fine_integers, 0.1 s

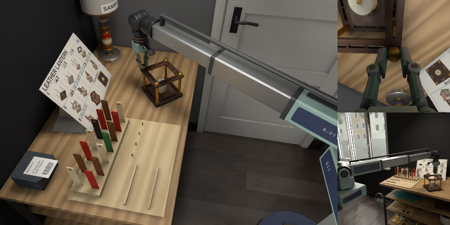R 906 -503 172, 0 0 -100, 69 73 0, 22. Base. Camera 604 458 917, 12 -66 -74, -98 -19 1
90550,-50259,17205,-11570,-29172,-7,2175,0,0,0

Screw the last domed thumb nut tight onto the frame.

90549,-50258,16853,-11578,-29168,-9,1174,-3,1,1
